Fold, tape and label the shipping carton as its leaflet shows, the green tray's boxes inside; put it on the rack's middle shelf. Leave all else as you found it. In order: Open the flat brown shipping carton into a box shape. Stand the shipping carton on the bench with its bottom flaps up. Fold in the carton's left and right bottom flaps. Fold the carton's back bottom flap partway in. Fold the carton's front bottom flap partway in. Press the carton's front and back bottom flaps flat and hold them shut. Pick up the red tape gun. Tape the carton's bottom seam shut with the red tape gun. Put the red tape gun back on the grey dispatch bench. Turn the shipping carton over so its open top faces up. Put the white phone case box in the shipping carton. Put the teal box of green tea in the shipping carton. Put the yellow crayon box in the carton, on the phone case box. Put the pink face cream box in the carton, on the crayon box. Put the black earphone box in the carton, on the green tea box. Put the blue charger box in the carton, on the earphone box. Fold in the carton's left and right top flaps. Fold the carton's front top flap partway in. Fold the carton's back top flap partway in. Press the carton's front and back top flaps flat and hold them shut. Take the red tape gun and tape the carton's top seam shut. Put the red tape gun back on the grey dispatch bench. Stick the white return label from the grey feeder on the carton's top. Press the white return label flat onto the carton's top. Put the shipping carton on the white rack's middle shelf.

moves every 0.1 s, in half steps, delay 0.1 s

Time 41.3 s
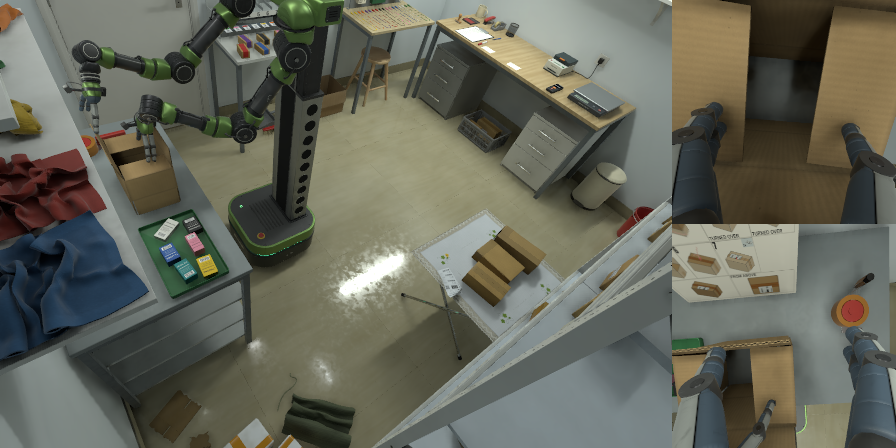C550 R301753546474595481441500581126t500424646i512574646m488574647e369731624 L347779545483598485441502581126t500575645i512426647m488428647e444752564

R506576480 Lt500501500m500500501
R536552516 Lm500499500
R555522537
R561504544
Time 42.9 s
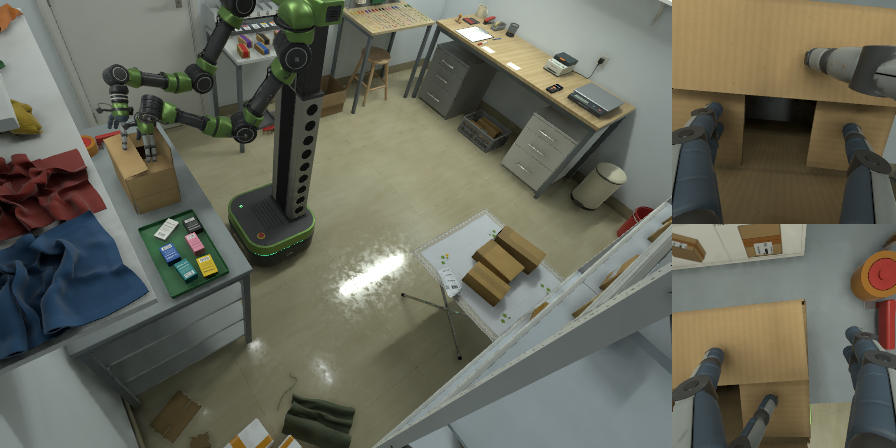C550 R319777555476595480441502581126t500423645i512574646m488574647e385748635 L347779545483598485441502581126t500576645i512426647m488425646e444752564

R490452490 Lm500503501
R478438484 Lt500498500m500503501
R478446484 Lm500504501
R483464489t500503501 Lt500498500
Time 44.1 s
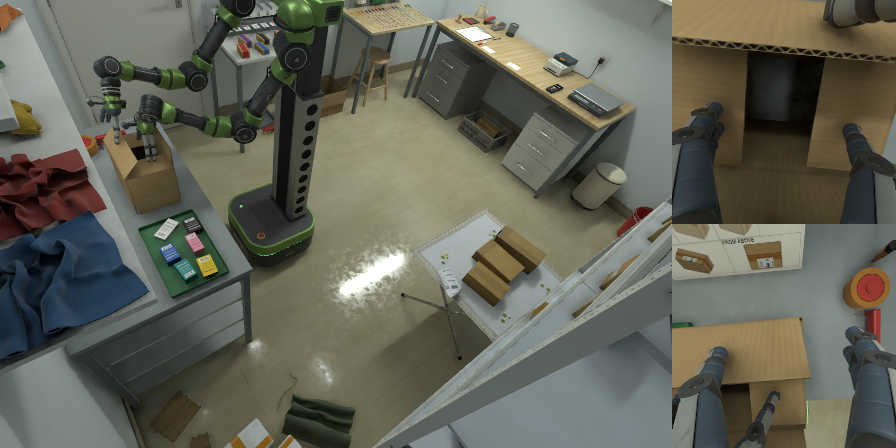C550 R315767552475595482441500581126t500426646i512574646m488574647e380743630 L347777545484598485441502581126t500575645i512426647m488426646e444752564

R474496475502500498500 L527370519t500500501m500503501
R475512471503500495500 L534366523497500505500t500501499m500498500
R474528467506500492500 L543378529490500510500t500502499m500497499
R476538464506500490500 L551410534482500520500m500497499
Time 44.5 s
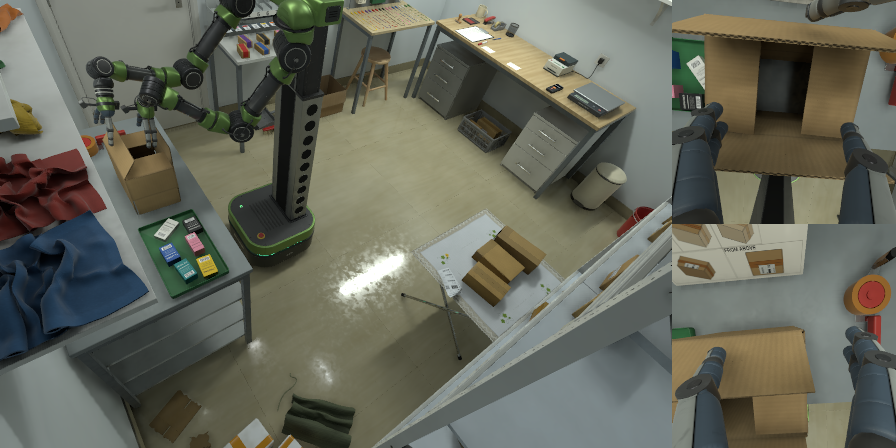C550 R311767548477596483441500581126t500425646i512574646m488574647e376739627 L351759548482597485441502581126t500574646i512426647m488428647e442751564

R478540464506500492500 L555448537476502528500
R481538469505500493500 L555480537471502533500
R486538474505500495500 L555498537469502538500
R490540484503500495500 L555506537468502538500
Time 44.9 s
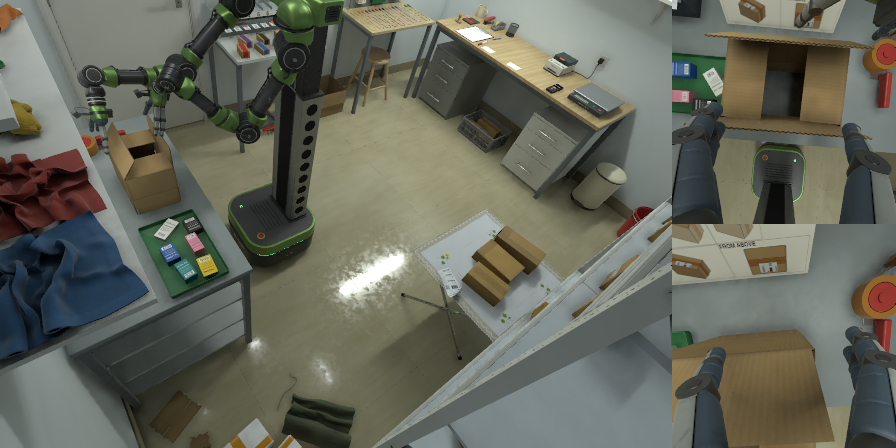C550 R307773543481597486441500581126t500425646i512574646m488574647e372732622 L359750553468591473441504581126t500575646i512426647m488426647e448755569

R498544490 L555510537468502538500
R504548499 L546530531471502533500
R512546506 L531568518477502526500
R515538511 L503582497485500518500
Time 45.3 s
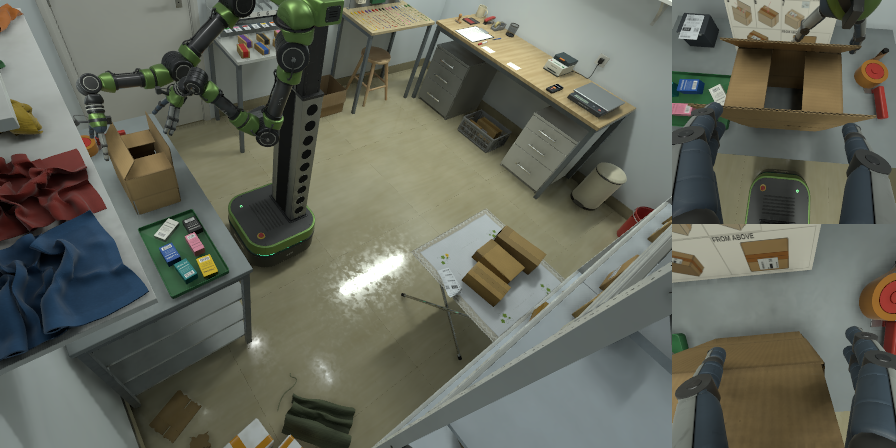C550 R306781541483598488441500581126t500425646i512574646m488574647e370728620 L366753558451577459441505581126t500575646i512426647m488426647e468762576

R512524508 L472564476492500510500
L450536462
L441522456
L442522460
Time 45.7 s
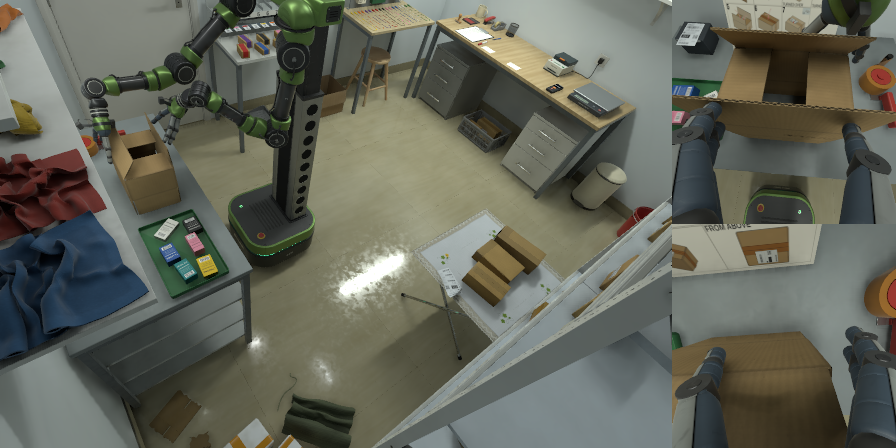C550 R307784542483598487441500581126t500425645i512574646m488574647e371730621 L362762554447572456441506580126t500575646i512424646m488426647e477764577

L448530460
L453540463t500498501
Rt500501500 L460552466t500496502
L465562471t500494502
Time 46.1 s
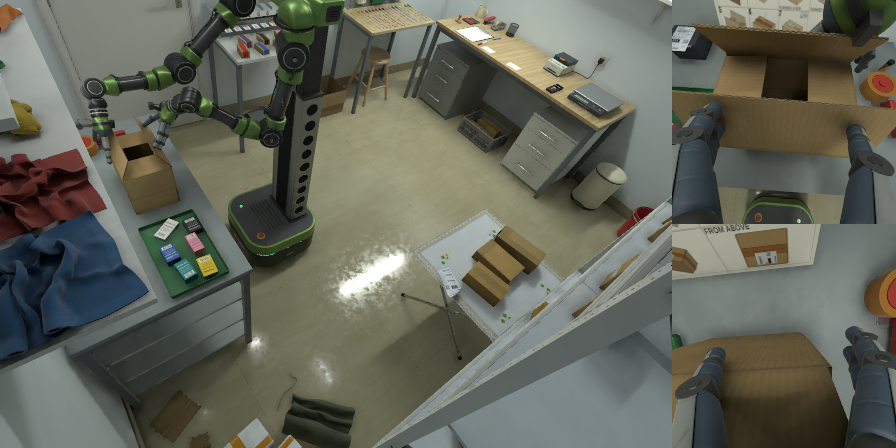C550 R307784542483598487442500581126t500425645i512574646m488574647e371730621 L354766549445572457442505581126t500580644i512426646m488426647e471763575

L474570477t500493503
L484564485t500492503
R505500503 L494546491t500491503
L502514498
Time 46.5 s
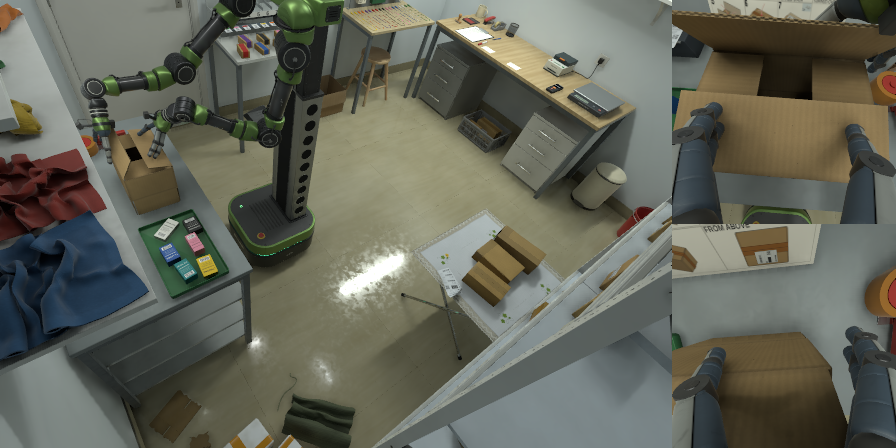C550 R307785542483598487441500581126t500425645i512574646m488574647e371730621 L349775546446572457442505581126t500578644i512426647m488425646e470762574

L509478504t500493503
L519452510
L528440516
L529448518
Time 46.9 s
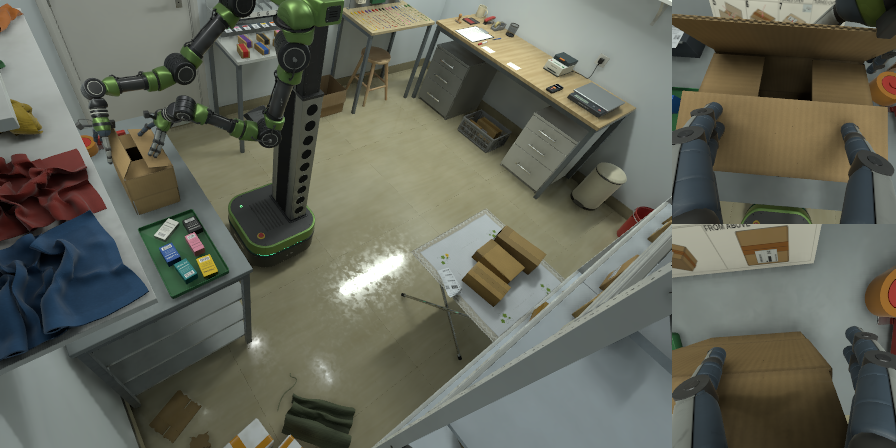C550 R307785542483598487441500581126t500425645i512574646m488574647e371731621 L350772546446572456441505581126t500573646i512426647m488426646e470762575

Rt500500501
L512484508t500499500
hold
Lt500501500
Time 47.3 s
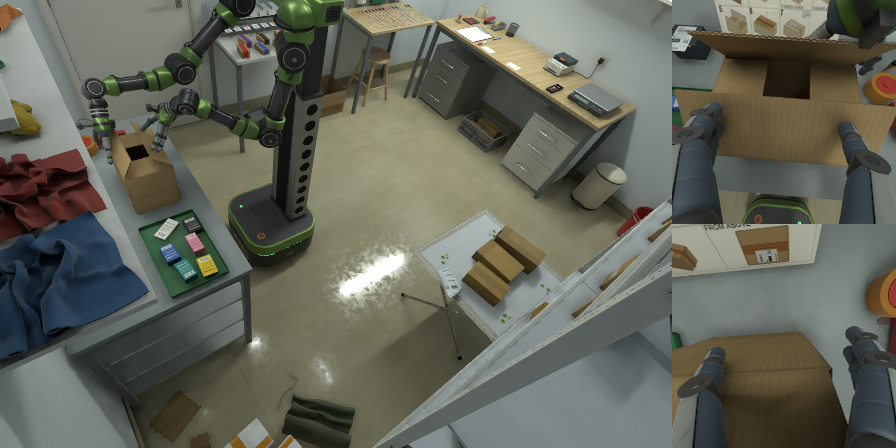C550 R307785542483598487441500581126t500424646i512574646m488574647e371731621 L353767548446572456441506581126t500571647i512426647m488426646e470762575

Rt500502500 L502498502t500501500
Lt500502500
R489492507t500509500i500491500m500491500 L500494502495504507500
R462478515t500511500i500488500m500488500 L494486501489512517500t500502499
R441470530499500504500t500511500i500489500m500489500 L490478502484518528500
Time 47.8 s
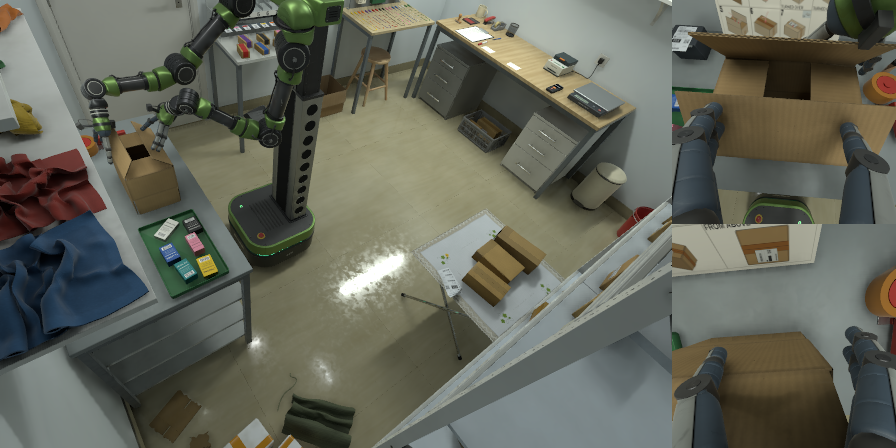C550 R307785542483598488441500581126t500428646i512572647m488572647e371731621 L354766548446572456441506581126t500574647i512426647m488426646e471762575

R431470550495500507500t500510499i500489499m500489499 L488474503479522535500t500501499
R436478570492500510500t500510500i500489500m500489500 L488472503478524540500
R441484583490500512500t500511500i500488500m500489500 L488470501476526540500
R444488588491500514500t500511500i500488500m500488500 L488470501476526540500
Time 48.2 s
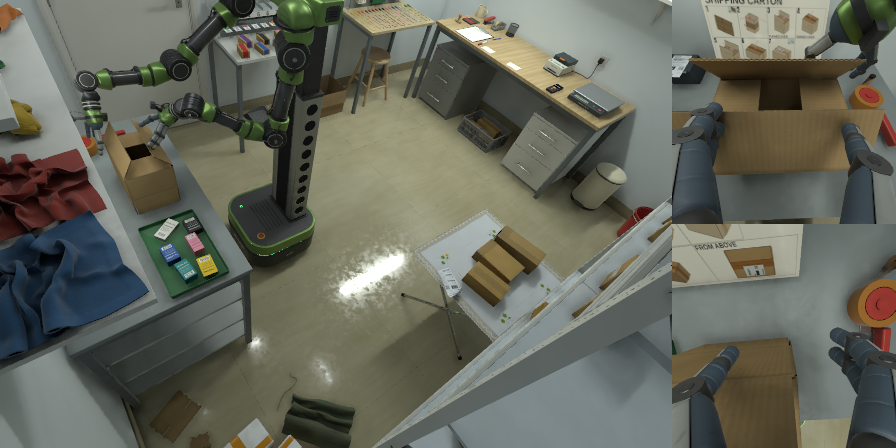C550 R297781548480597486441500581097t500442646i512556646m488556647e367728624 L351763548431558456450505586126t500575646i512426647m488426646e477763576

R444490590491502514500t500511500i500488500m500488500 L487470499477526542500
R443492593489502515500t500511500i500488500m500488500 L485474499480528539500
R445496594489502515500t500511500i500488500m500488500 L483478496481532535500
R452506595489500517500t500511500i500495500m500495500 L479484497488538527500
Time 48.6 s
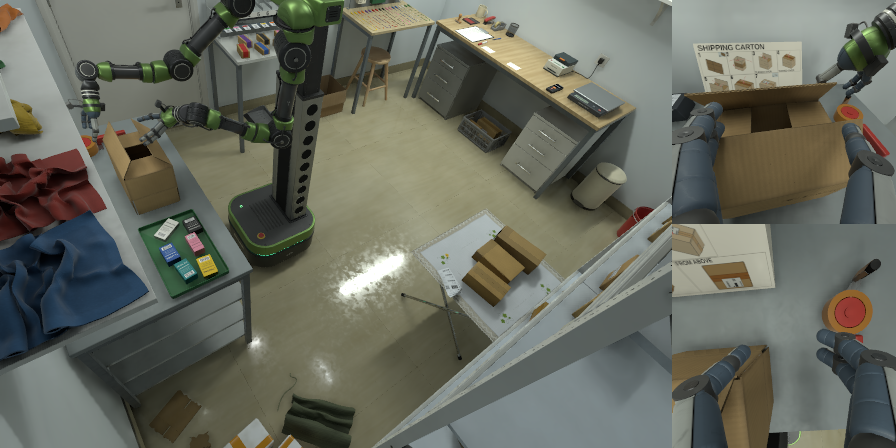C550 R288779562473594481441500581070t500455646i512542647m488542647e366734632 L348758548415536462461506592126t500575645i512426647m488426646e482764577

R465520592489500517500t500505500i500495500m500495500 L474488494492544518500
R479538589487500517500t500501500i500499500m500499500 L472492492496548509500
R490552584487500517500t500506498i500493499m500493499 L470494492499552504500
R498562582487502517500t500502500i500498500m500498500 L472496492500552502500
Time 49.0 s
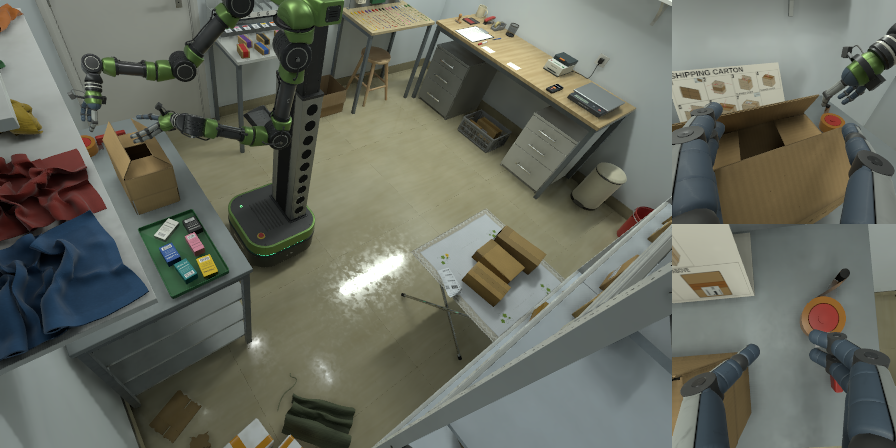C550 R281782576465590475441500581054t500464646i512535647m488535647e368740642 L344756548405524480482508598126t500575645i512426647m488426646e478763574

R502568582488502519500t500507498i500495499m500495499 L470496492500554502500
R504572583486502520500t500499500i500501500m500501500 L471504490500550500500
R503574587486500520500 L474520492500546500500
R504576589486500520500t500497501 L487544495500528500500
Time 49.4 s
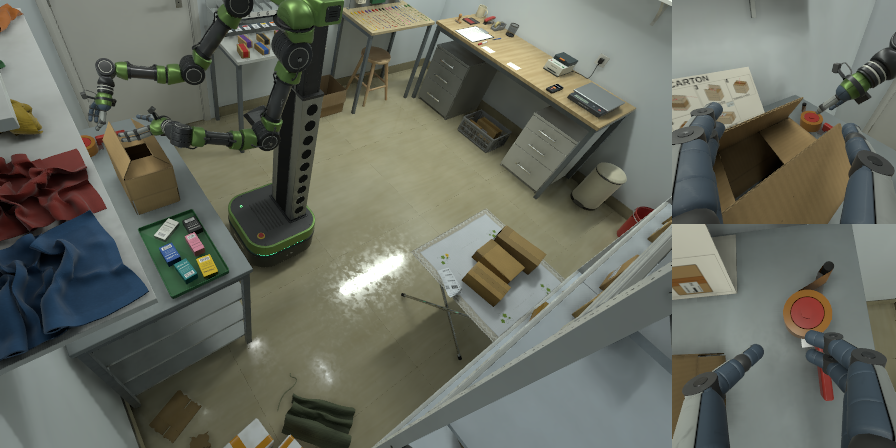C550 R281792589457585469442500581045t500469644i512531646m488531646e376748651 L339756548403523508510508599126t500575645i512426647m488426646e466761567

R504576589486500520500 L503570497500500500500
R504576589486502521500 L519596502500480500500
R506574589486502521500 L525620503500470500500
R504562573487502517500 L523616503502474498500
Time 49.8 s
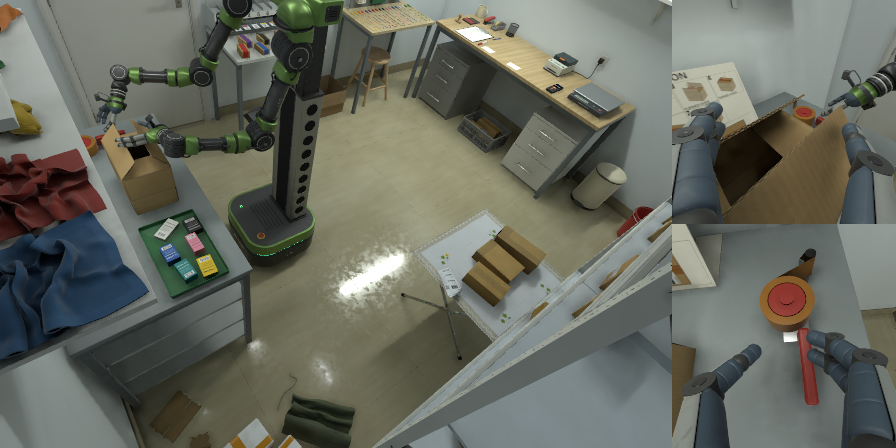C550 R280804602448577463442500581050t500466645i512532646m488533646e383754659 L337764547404522515517508598126t500575645i512426647m488427647e463760564

R502540547 L516586500
hold
hold
Lt500501500
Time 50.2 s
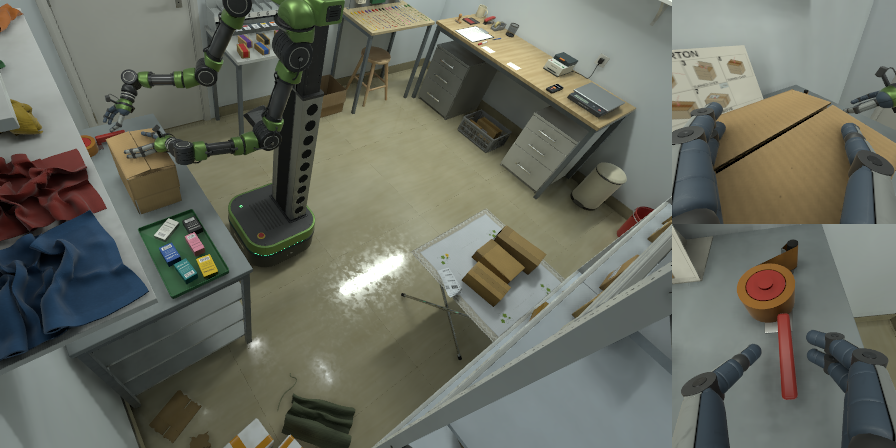C550 R281811612442571459442500582050t500466645i512532646m488533646e387756663 L340777547403522505507508599126t500574646i512426647m488427647e469761568

hold
hold
Lm500498499
hold
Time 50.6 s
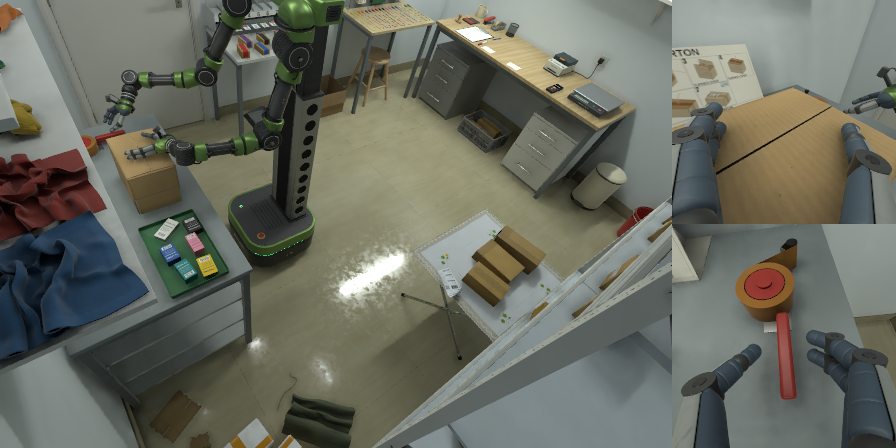C550 R281812612442571459443500582050t500466645i512532646m488533646e387756663 L340778547402522504506508600126t500575646i512426647m488427647e469762568

R502498498 Lt500501499
R503498495 Lm500497499
hold
Lt500502499
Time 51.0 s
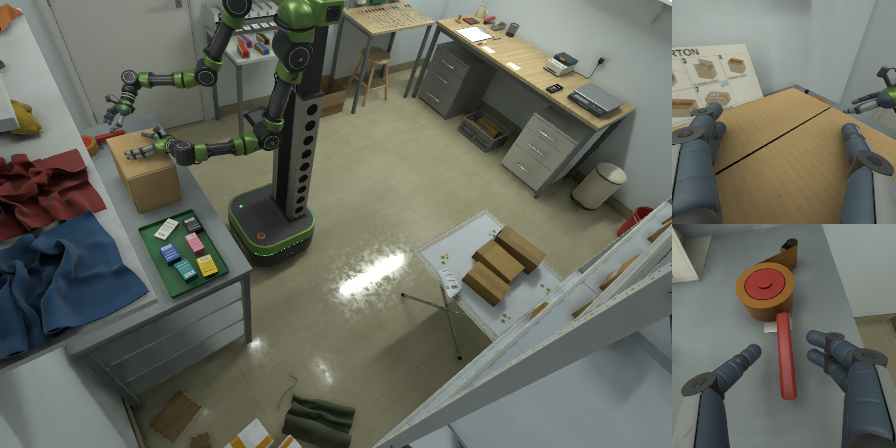C550 R281812611442571459443500582050t500466645i512532646m488533646e387756663 L340778547402522504506508600126t500575645i512426647m488427647e469762568

R502498500 Lm500497499
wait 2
R492520494t500502500i500499500m500499500 Lm500496499
R483542487500498500500t500507499i500495500m500495500
R475562481t500502500i500499500m500499500 Lm500496498
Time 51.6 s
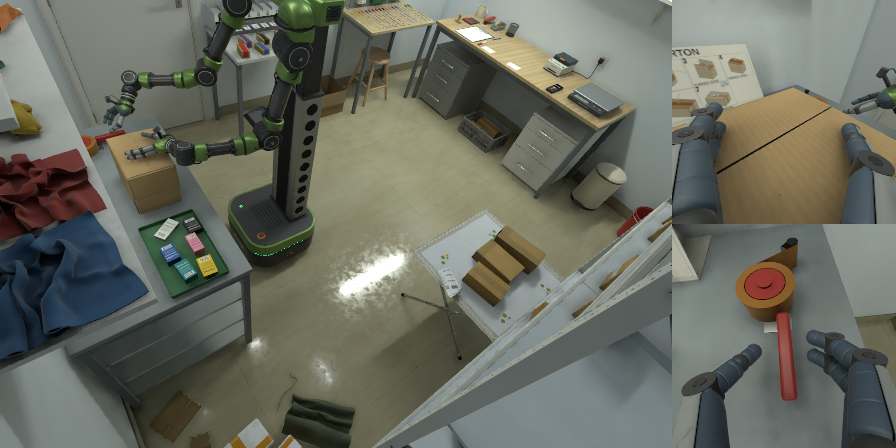C550 R280813611442571459443500582049t500467645i512532646m488533646e386756663 L340778547402522504506508600126t500575645i512426647m488427647e469762568

R475568479t500508498i500494499m500493499
R482562485500498502500t500498500i500501500m500500501
R492550492m500501501 Lt500503500
R500532498t500496501i500502501 Lm500495498
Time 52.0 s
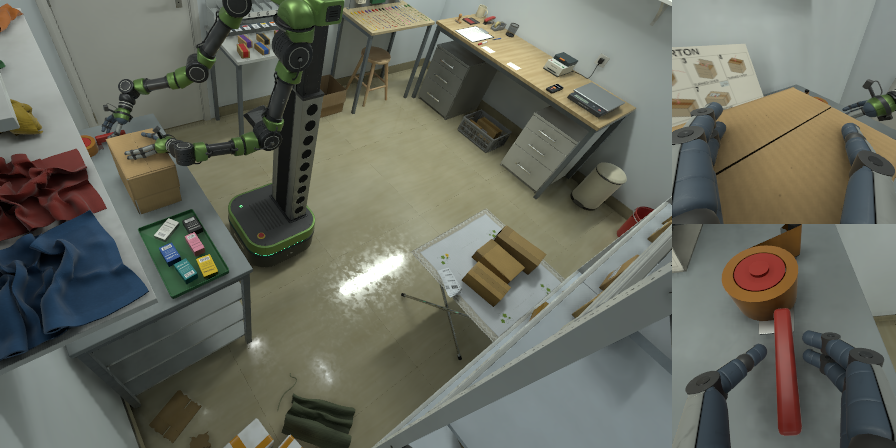C550 R276823608443570458441500581041t500471645i512529646m488529646e377751660 L340778547402522504506508600126t500575645i512426647m488427647e469762568

R502516500m500501500
Lt500504498
Rt500504500i500496500m500495499 Lt500503498
Ri500495500m500494500 Lm500495498
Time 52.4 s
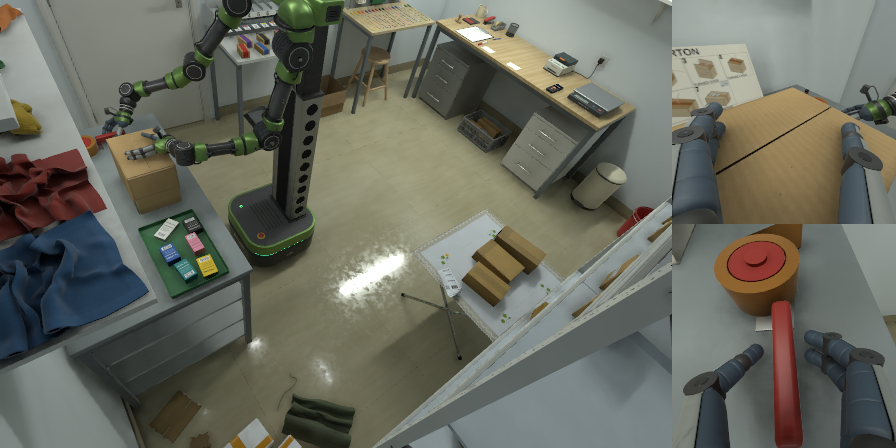C550 R276826608442570458441500581045t500468645i512530647m488530647e374749660 L340778547402522504506508600126t500575647i512426647m488426647e469762568

Rt500505500i500495500 Lt500504497
Rt500505500i500495500m500495500 Lt500503497
Rt500504500i500495500m500495500
Rt500504500i500495500m500495500
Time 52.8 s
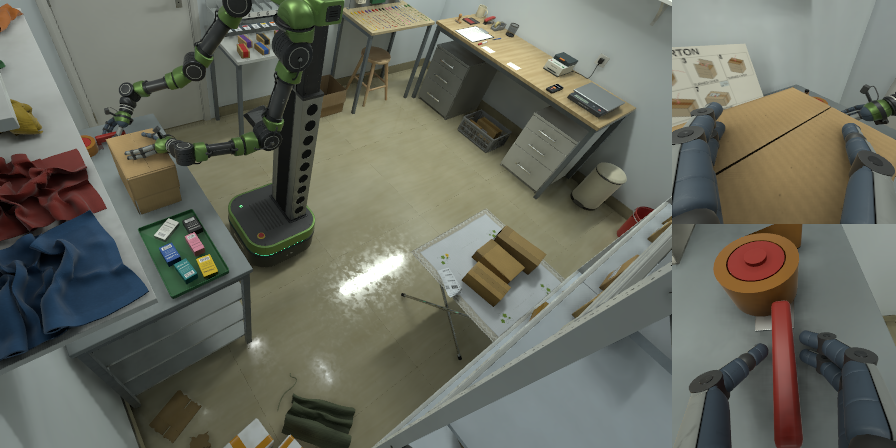C550 R276827608442570458441500581033t500475645i512524647m488524647e374749660 L340778547402522504506508600126t500575645i512426647m488426647e469762568

Rt500504500i500495500m500495500
Rt500504500i500495500m500495500 Lt500503499
Rt500504500i500495500m500495500
Rt500504500i500495500m500495500 Lt500503500
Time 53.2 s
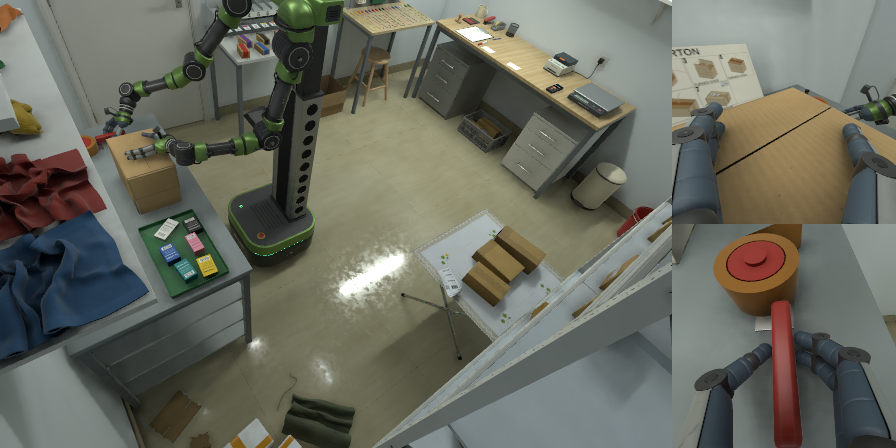C550 R276826608442570458441500581022t500479645i512519647m488518647e374749660 L340778547402522504506508600126t500575644i512426647m488426647e469762568

Rt500504500i500495500m500499500
Rt500503499i500497499m500497499
Rt500509497i500493497m500492497
Rt500514494i500489495m500487495
Rt500515494i500488495m500487495
Rt500515494i500487495m500487495
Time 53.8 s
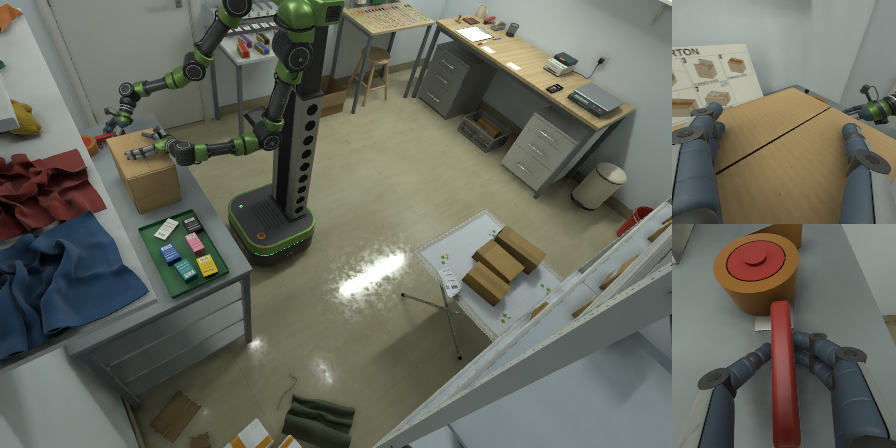C550 R276827608442570458441500581017t500482645i512516646m488516647e374749660 L340778547403522504506508600126t500576646i512426647m488426647e469762568

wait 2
R504474501490500512500
R507450503481500525500 Lt500502499
R509430504473500537500
R509420504470500541500 L506510501500498498500
